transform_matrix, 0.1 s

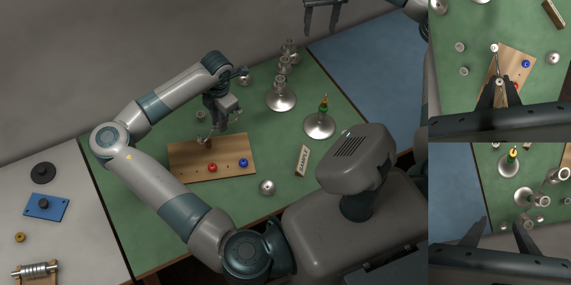R 701 -295 246, 0 0 -100, 28 96 0, 67. L 568 103 134, 0 0 -100, -96 -28 0, 23. Base. Camera -280 407 1388, 53 -17 -83, -38 -92 -5
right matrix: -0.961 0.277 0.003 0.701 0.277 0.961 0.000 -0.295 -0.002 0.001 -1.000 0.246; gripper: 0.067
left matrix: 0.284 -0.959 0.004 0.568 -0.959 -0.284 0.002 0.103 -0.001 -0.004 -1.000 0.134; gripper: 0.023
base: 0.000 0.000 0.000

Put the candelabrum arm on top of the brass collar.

right matrix: -0.961 0.278 0.003 0.701 0.278 0.961 0.002 -0.296 -0.002 0.002 -1.000 0.246
left matrix: 0.241 -0.971 0.002 0.540 -0.971 -0.241 0.002 0.045 -0.001 -0.002 -1.000 0.159; gripper: 0.000
